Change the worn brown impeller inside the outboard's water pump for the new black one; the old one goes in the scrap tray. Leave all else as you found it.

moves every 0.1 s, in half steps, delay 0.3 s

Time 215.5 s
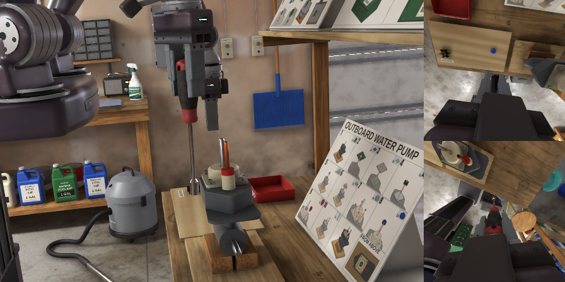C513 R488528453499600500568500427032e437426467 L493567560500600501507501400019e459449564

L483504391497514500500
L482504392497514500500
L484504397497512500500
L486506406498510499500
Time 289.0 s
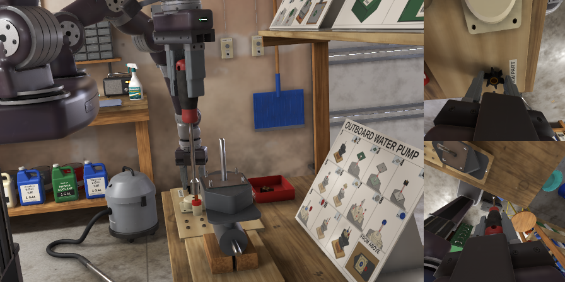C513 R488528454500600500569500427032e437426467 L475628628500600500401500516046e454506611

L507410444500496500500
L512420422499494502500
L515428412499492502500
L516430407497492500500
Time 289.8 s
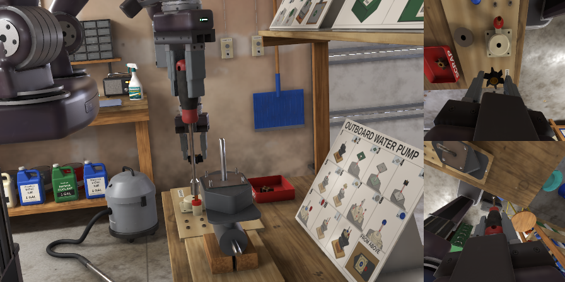C513 R488528454499600500568500427032e437426467 L479596606500600501400500510046e455476595

L514428406497492500500
L516430407497492500500
L516432407497492500500
L516434407496492502500
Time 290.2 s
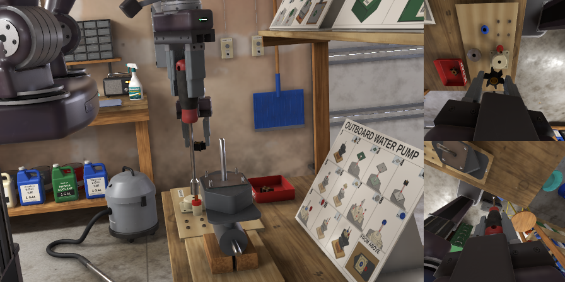C513 R488528454499600500569500427032e437426467 L482582587501600501400501505046e454463581

L514438406496492502500
L514444403499492502500
L518448399499492502500
L520456395497492500500
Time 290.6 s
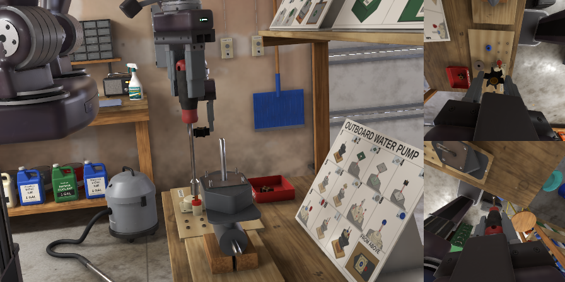C513 R488528453499600500569500427032e437426467 L486568568500600501400500499046e449452568

L521462391497494500500
L521470391497494500500
L523474390497492500500
L523478390497492500500
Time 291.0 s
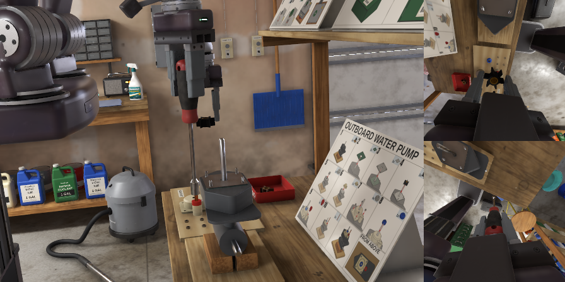C513 R488528453500600500569500427032e437426467 L490558547500600501400500493046e446448557

L520480395497492500500
L521484401497494500500
L514498419497496500500
L508512437
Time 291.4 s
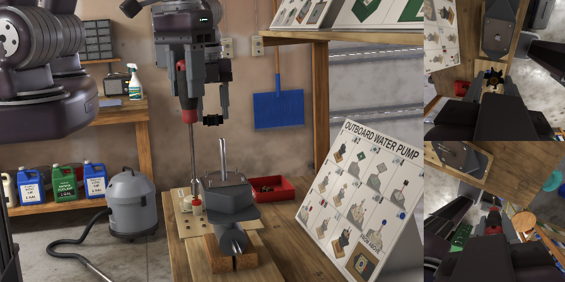C513 R488528453500600500568500427032e437426467 L495553524500600501401500488046e448449547

L503516461
L501516483
L498508496
hold
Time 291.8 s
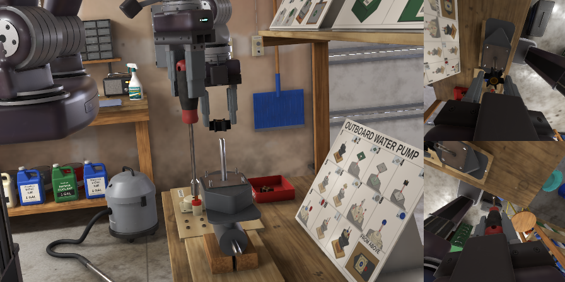C513 R488528453500600500569500427032e437426467 L498554508499600501401499486046e451454537

L497498500
hold
hold
L499502502
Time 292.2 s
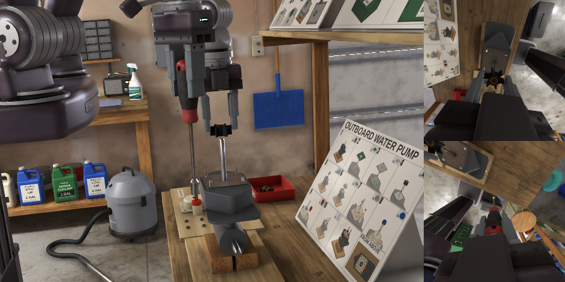C513 R488528453500600500569500427032e437426467 L499555507500600500401500486046e452456536

L497508503
L497510503
L497510503
L497508503
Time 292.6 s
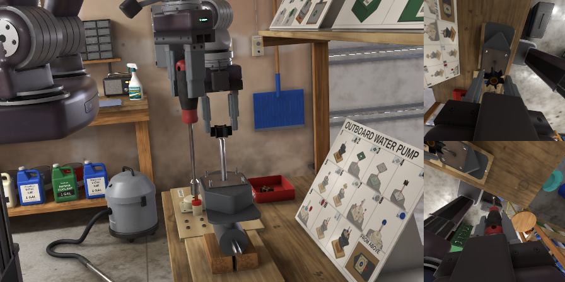C513 R488528453500600500568500427032e437426467 L499556507500600500401500486046e452456536

L496510502
L496514502
L497518503
L499510502
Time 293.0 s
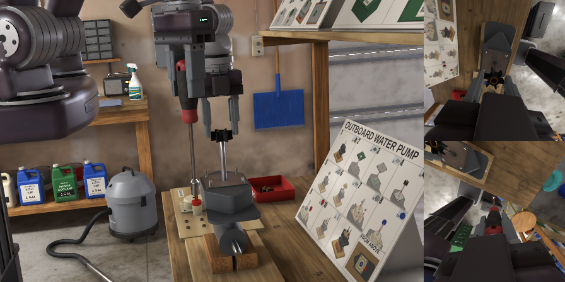C513 R488528453500600500569500427032e437426467 L499558507500600500401500486046e453458535

hold
hold
hold
L499500502496500499500
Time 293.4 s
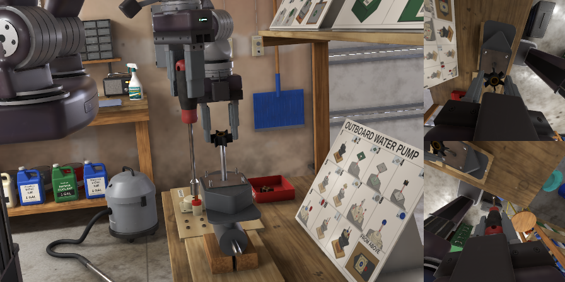C513 R488528453500600500569500427032e437426467 L499561507499600500401499486047e454459535

L499498502492500501500
L499498502486500501500
L499500502482500503500
L499498502480500502500
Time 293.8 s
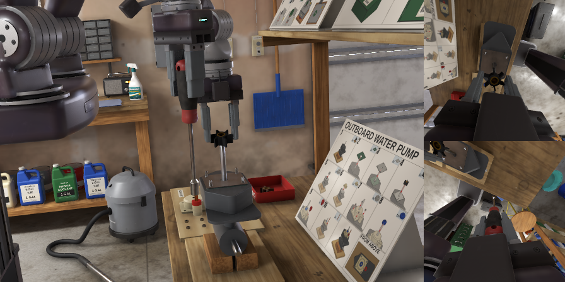C513 R488528453500600500569500427032e437426467 L499561507500600498401499485047e454459535

Re500498500 L497498503480500502500e500504523
L497498503483500502500
L497498503485500503500
L499498502489500501500
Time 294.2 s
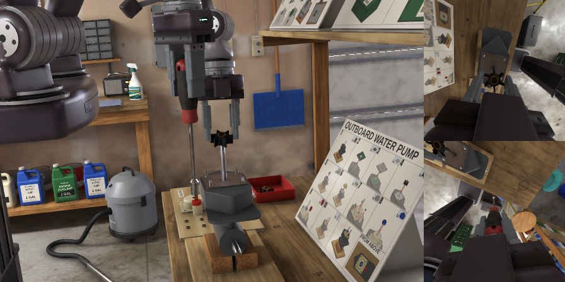C513 R488528453500600500569500427032e437426467 L499561507497599485401495486047e454458539

L499500502494500501500
L499500502497500500500
hold
hold
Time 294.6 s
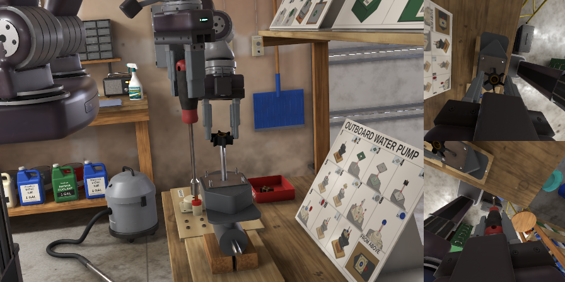C513 R488528453499600500568500427032e437426467 L499561507495597476401492486046e454459542

L497500503
L496498505
L496498505
L496498505
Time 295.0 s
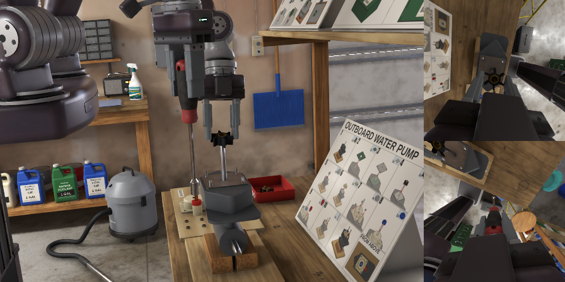C513 R488528453500600500569500427032e437426467 L499561507495597475401491487046e455459543

hold
hold
hold
hold
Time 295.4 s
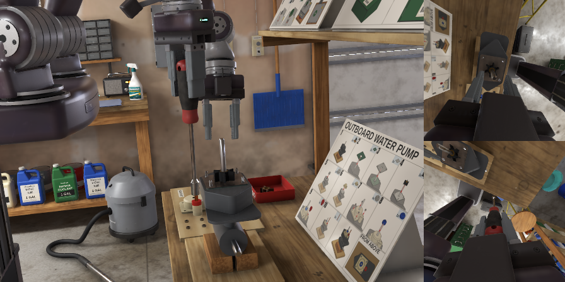C513 R488528453499600500569500427032e437426467 L499561507495597475401492486046e454459543

L494496523
L489496548500500500528
L488496575
L488500594503500500500
L496506603506500499500
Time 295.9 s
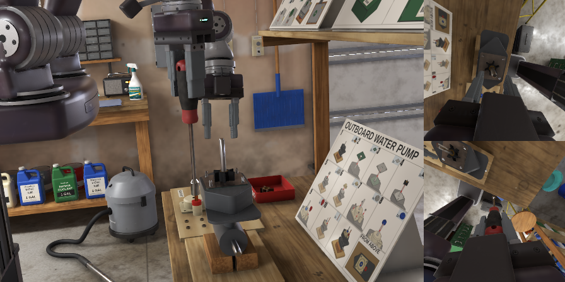C513 R488528453499600500569500427032e437426467 L498560510495597475401492487046e454458544

L504514606508500499500
L512520605508500499500
L514526604510500498500
L512534603511500499500
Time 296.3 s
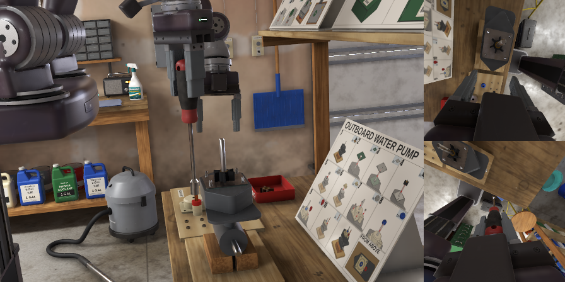C513 R488528453500600500569500427032e437426467 L497561529496597477401492486074e453455553

L509540600511500499500
L508552594510500498500
L508562586511500496500
L507572578511500496500
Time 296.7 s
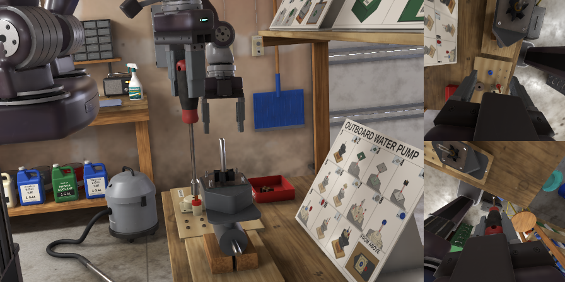C513 R488528453500600500568500427032e437426467 L501567551496598483401494486074e456458562

L506578572510500498500
L504584568510500498500
L504586565511498496500
L504586562511498496500
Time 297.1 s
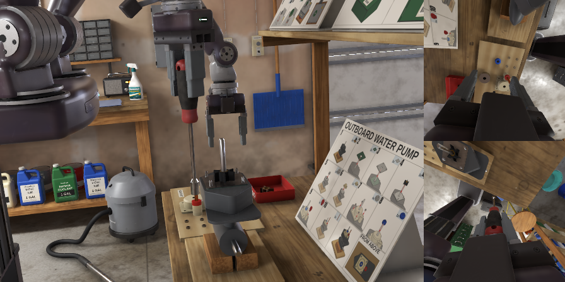C513 R488528453500600500568500427032e437426467 L503581568498599488401496486074e462467570

L502586564510500498500
L504582562510500498500
L502578558510500498500
L501570540508500496500
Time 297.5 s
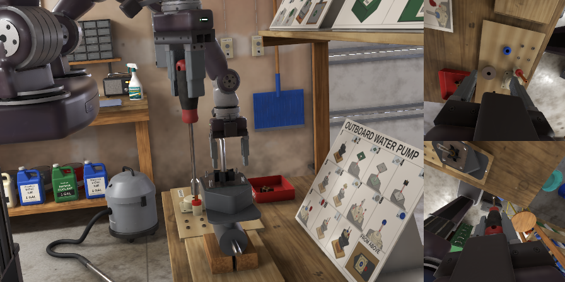C513 R488528453500600500569500427032e437426467 L504599581499600494401498485074e467481577

L499558520
L499538507
L499522502
L498510499
